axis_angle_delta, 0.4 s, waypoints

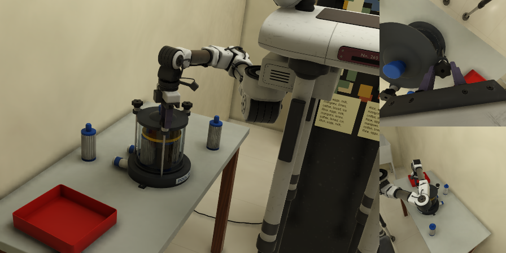R 541 32 257, 1 0 -100, -70 71 0, 37. Base. Camera -6 1224 880, 32 -84 -43, -91 -40 9

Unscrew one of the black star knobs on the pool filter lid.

position: 0.0 0.0 0.0; rotation: -0.04 -0.08 -1.00 3.4; gripper: 5.2
base: 0.0 0.0 0.0
